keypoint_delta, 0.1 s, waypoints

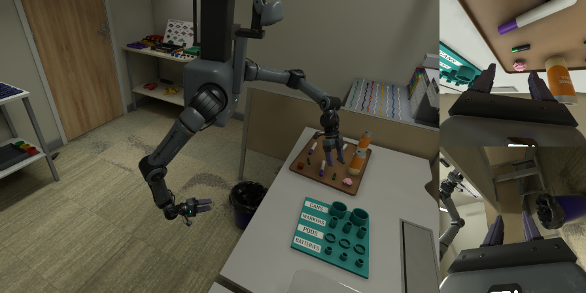R -15 1049 1001, 93 10 36, -9 100 -3, 41. L 608 756 1035, 25 87 -42, 86 1 51, 70. Base. Camera 1581, 2 56 83, 100 -4 0

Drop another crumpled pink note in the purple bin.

R500501499500499501500499501 L560501445492507514492508514 B499499500
